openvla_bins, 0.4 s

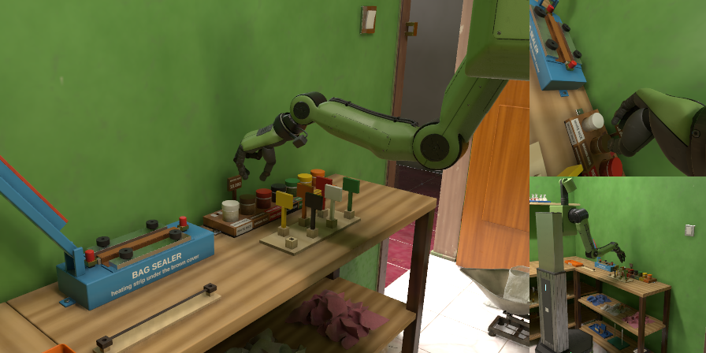R -25 -5 1246, -8 79 61, -97 -20 12, 25, tips 15 26 124, 24 67 126, 6 67 126, -10 40 66. Base. Camera 1320, 1 -95 -30

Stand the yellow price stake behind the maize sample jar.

140 131 114 140 103 79 67 128 128 128 128 128 128 128 128 128 128 128 128 128 128 128
